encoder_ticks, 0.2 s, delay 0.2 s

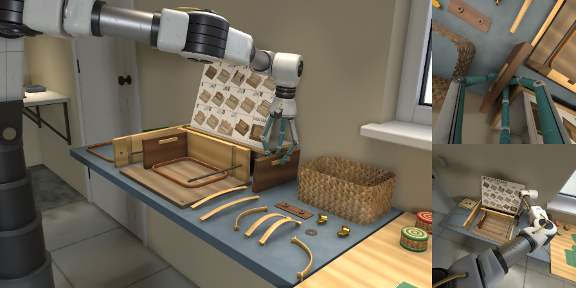R joints 77 51 -89 68 91 -75 -66, 650 -449 95, 2 10 -100, 13 99 10, 14, tips 0 -22 199, 2 8 196, -5 8 196. Torso joints 448. Base. Camera -317 -1084 483, 70 65 -28, 68 -73 0
2921,2627,1030,2818,3078,1197,1293,14,0,-22,199,2,8,196,-5,8,196,448,0,0,2048

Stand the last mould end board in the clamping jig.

2967,2712,1043,2962,3072,1134,1514,33,0,11,186,-26,-17,178,22,-12,179,448,0,0,2048
